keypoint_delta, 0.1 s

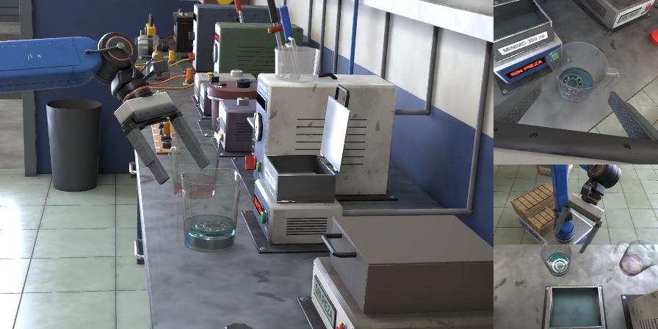R -111 457 1603, 57 74 -35, -53 0 -85, 128. Camera 603, 1 27 96, 100 -4 0

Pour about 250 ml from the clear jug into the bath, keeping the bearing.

R473465518499501499499501499
